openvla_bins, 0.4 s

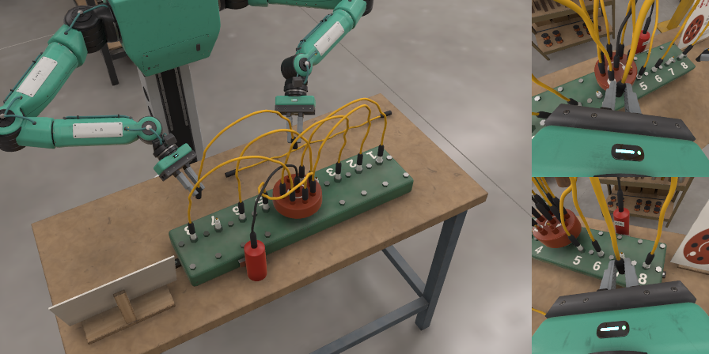R -192 34 1553, 62 78 3, -64 53 -56, 16. L 81 -110 1596, -4 100 -9, -98 -2 19, 16. Base. Camera 1320, -5 -69 -72

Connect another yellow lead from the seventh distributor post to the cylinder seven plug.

147 148 118 125 148 123 0 100 166 104 111 114 129 0 128 128 128
